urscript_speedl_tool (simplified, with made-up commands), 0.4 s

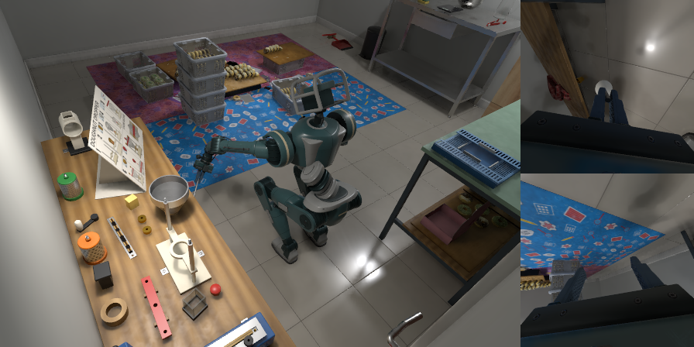R 226 1451 1879, -72 66 21, -28 0 -96, 80. L -267 1444 1447, -33 77 -55, 83 51 22, 9. Base. Camera 1790, 6 68 73, 100 -8 0

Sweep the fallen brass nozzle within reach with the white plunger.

right: speedl(in_tool([0.000, 0.000, 0.000, 0.00, 0.00, 0.00]), a=5)
right: rq_move(69)
left: speedl(in_tool([-0.057, 0.063, 0.181, 0.28, -0.14, 0.30]), a=5)
left: rq_move(254)
set_base([0.000, 0.000, 0.000])
